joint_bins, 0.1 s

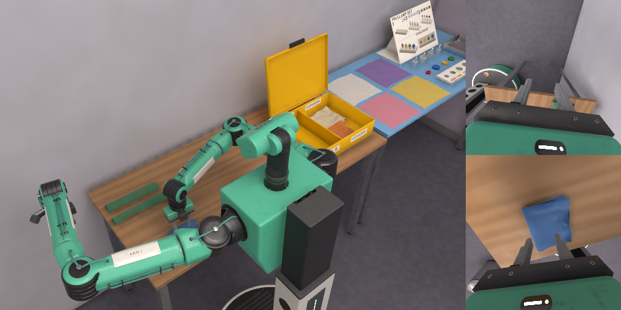R joints 87 -11 -98 95 87 -85 -66, 376 197 99, 0 -4 -100, -13 -99 4, 46. L joints 112 79 -108 92 94 -92 -78, 535 578 215, 1 0 -100, 100 -1 1, 49. Torso joints 619. Base. Camera -662 728 1519, 59 -45 -67, -62 -79 -1

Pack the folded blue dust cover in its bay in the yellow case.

127 124 127 122 128 128 120 107 128 128 128 128 128 128 128 114 128 128 128 128
